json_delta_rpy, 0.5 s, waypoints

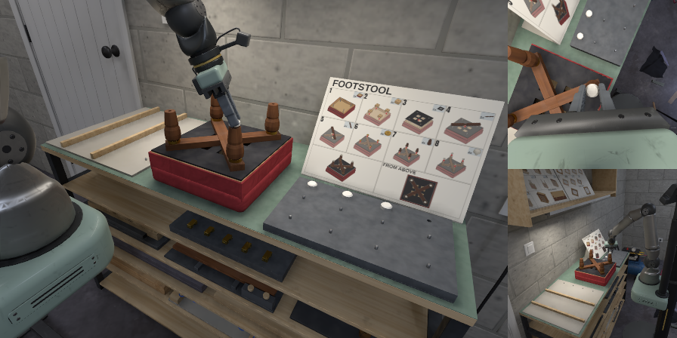R 427 -160 226, 19 -35 -92, -88 -47 0, 24. Base. Camera -91 -503 457, 75 42 -51, 50 -87 2

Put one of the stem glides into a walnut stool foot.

{"arm": {"position": {"x": -0.4, "y": 0.7, "z": -6.2}, "rotation": {"roll": 0.0, "pitch": -0.1, "yaw": 0.0}, "grip": 0.44}}
